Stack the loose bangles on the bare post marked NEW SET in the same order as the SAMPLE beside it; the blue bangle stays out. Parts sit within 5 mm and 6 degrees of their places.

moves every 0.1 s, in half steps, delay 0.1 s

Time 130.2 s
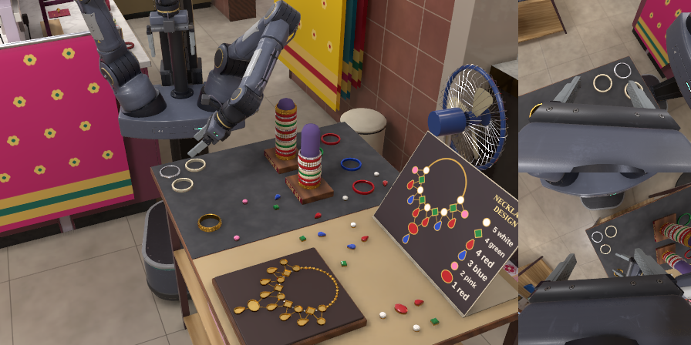C535 R430680660500600500600500508110e361634695 L442742620428569509512500599087e515662675

L464584505499510498500
L472566505499506498500
L480546504500504500500
L492524502
hold
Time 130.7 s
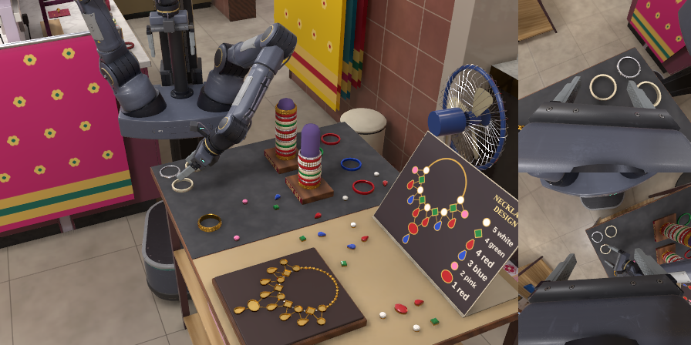C535 R430680660500600500600500508110e361634695 L433762621429569515520500598087e511674663

hold
L499498503
L499498503
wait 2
L490522503
L483546505497500499500
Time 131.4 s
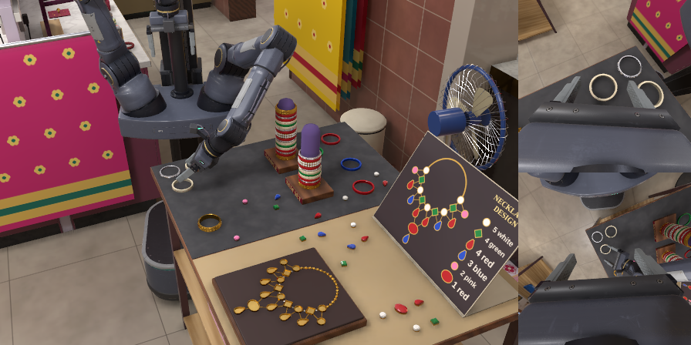C535 R430680660500600500600500508110e361634695 L433763621429569514520500598087e511675662

L481556506
L485548505500500500479e497538478
L492530502e502528487
L499514503
hold
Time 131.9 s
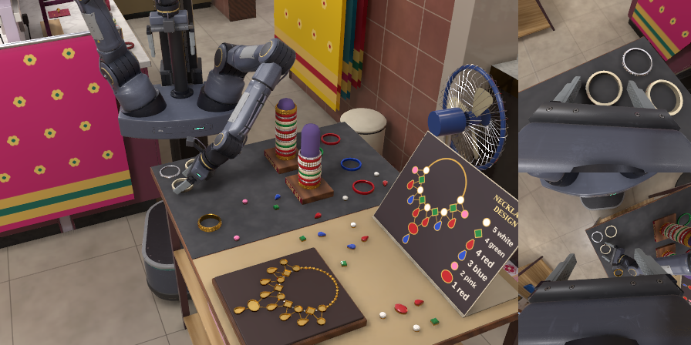C535 R430680660500600500600500508110e361634695 L429775621429569514520500598087e510683657

L499500503
hold
hold
hold
hold
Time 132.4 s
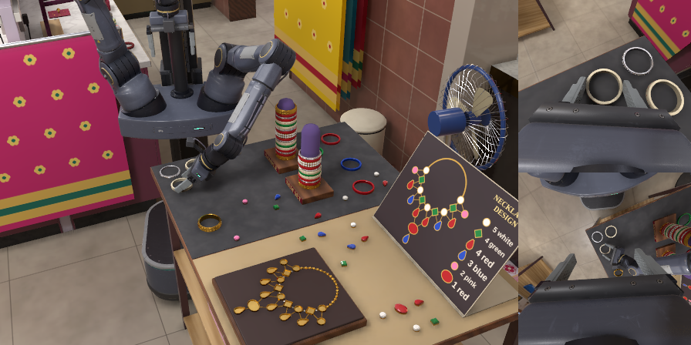C535 R430680660500600500600500508110e361634695 L429776621429569514520500598068e510683657

L499496503
L499490503499500498497
L501470502
L503448501
L515424500500496500500
L529412497501492502500
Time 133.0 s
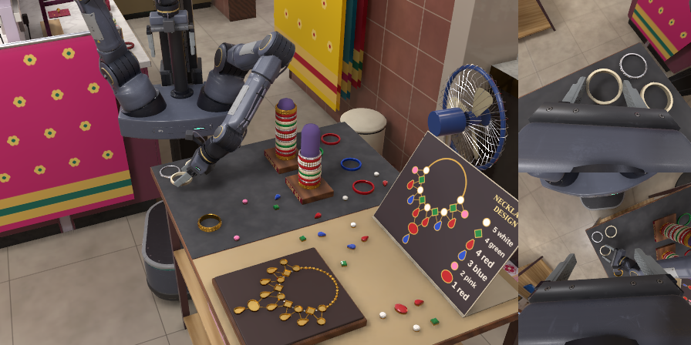C535 R430680660500600500600500508110e361634695 L430768622430570514520500598068e510678659

L549410497501488502500
L568414496500486500500
L578424495500484500500
L582432493500482500500e530464564
L589436491500478500500
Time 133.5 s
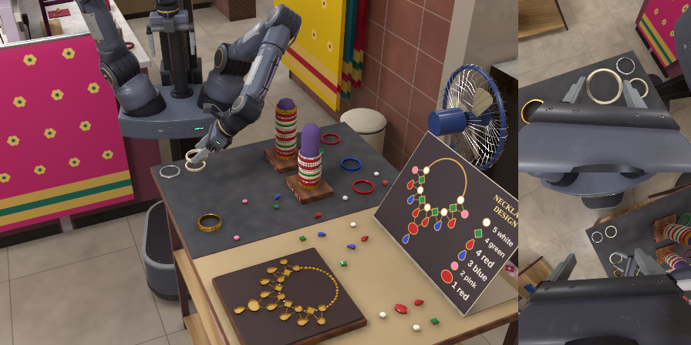C535 R430680660500600500600500508110e361634695 L447745620428570504507500600068e515663675

L592440492500476500500
L594444492500474500500
L596446491500472500500
L598450490500470500500
L598450490500470500500
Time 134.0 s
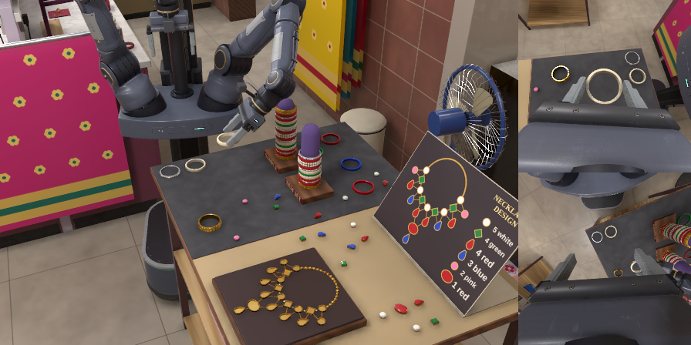C535 R430680660500600500600500508110e361634695 L472730617430570487482501598068e520653693

L601452489500472500500
L602454491500474500500
L602456491500476500500
L600460492500478500500
L600462492500480500500
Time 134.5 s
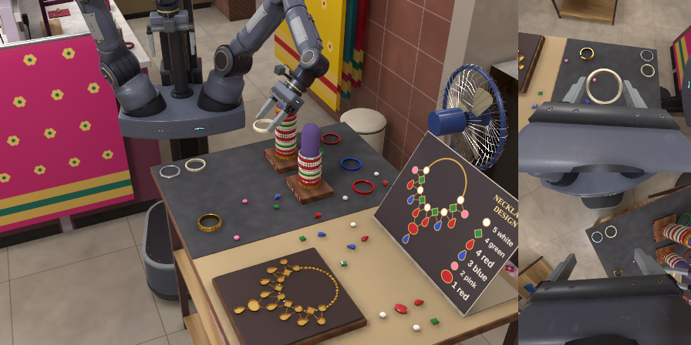C535 R430680660500600500600500508110e361634695 L500718614435570470458501591068e521649703

L602464491500484500500e521514502
L598472492500488500500
L588482493500490500500
L567492494500492500500
L547500496500494500500
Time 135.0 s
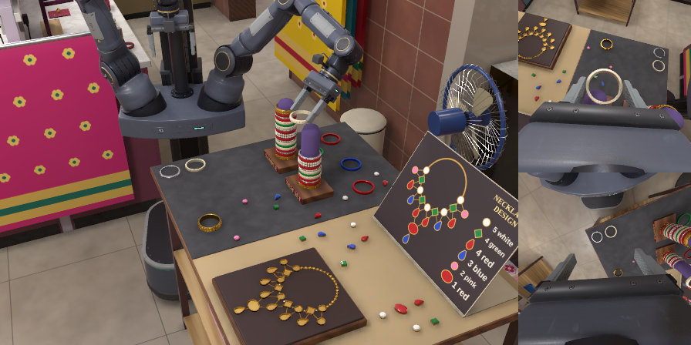C535 R430680660500600500600500508110e361634695 L527710612439570462447500585068e526653702

L525502499
hold
hold
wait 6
L497496503
hold
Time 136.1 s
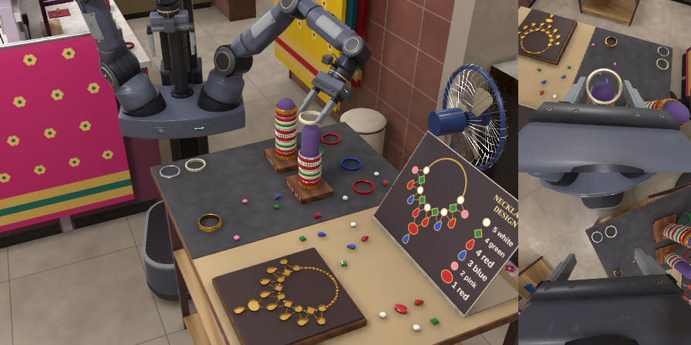C535 R430680660500600500600500508110e361634695 L532711611440570461445500584068e528656701

hold
hold
L499518503
L499538504
L499548504
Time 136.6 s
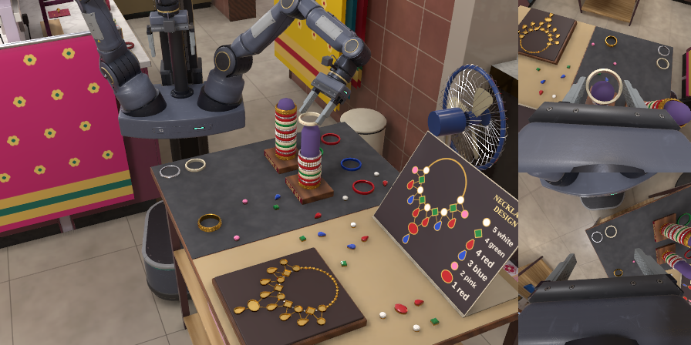C535 R430680660500600500600500508110e361634695 L532714611440570461445500584068e528656701

L499544503
L499548503
L499554503
L499564503
L498568501
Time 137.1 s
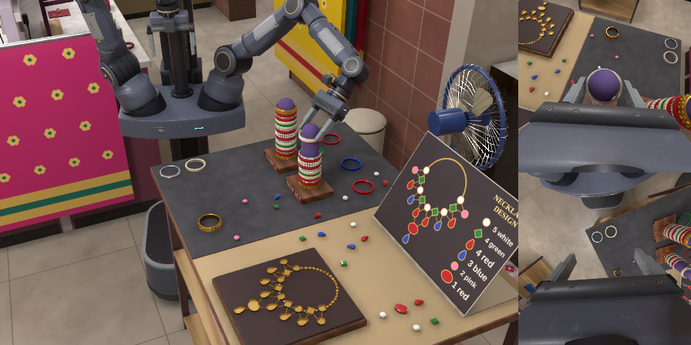C535 R430680660500600500600500508110e361634695 L532728611440569461445500584068e531659699

L498560501
L499542503499500498519
L497520503
hold
hold
